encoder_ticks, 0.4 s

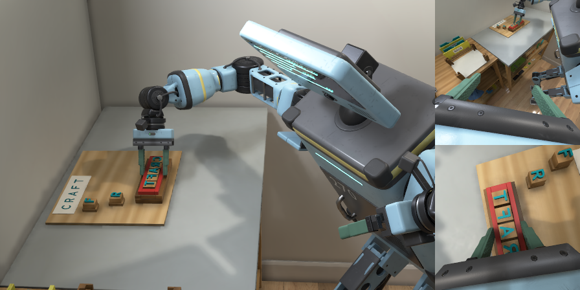R joints 138 98 -107 101 -71 74 -57, 418 -520 52, 24 37 -90, 84 -55 0, 55. L joints 45 89 29 118 -37 84 -50, 351 311 331, 18 -76 -62, -97 -3 -24, 110. Torso joints 325. Base. Camera 1004 1005 993, -41 -78 -47, -88 48 -4
3619,3167,831,3200,1243,2889,1401,55,2564,3056,2373,3396,1624,3004,1475,110,325,0,0,2048

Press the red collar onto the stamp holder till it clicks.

3613,3167,830,3204,1236,2883,1403,40,2564,3060,2371,3395,1626,3001,1473,110,325,0,0,2048
